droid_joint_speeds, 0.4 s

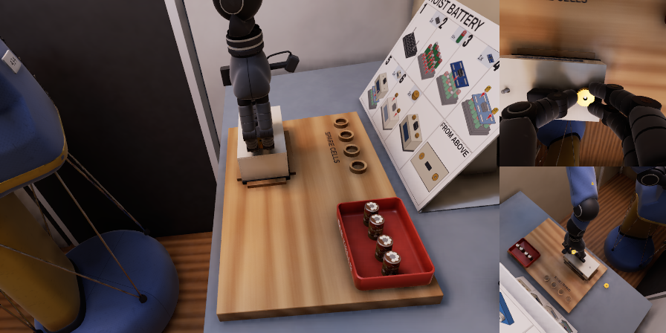R joints -11 130 -2 126 -54 22 -103, 536 -535 120, 0 0 -100, -49 -87 0, 14, tips 0 -18 175, 15 17 177, -15 18 177. Torso joints 538. Base. Camera 287 -1038 515, 30 71 -64, 86 -50 -15

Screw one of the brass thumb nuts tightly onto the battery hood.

[-0.01, -0.12, 0.10, -0.02, -0.16, -0.01, 1.80, 1.00, 0.000, 0.007, -0.002, 0.000, -0.004, 0.002, 0.000, -0.006, 0.000, 0.000, 0.000, 0.000, 0.000]
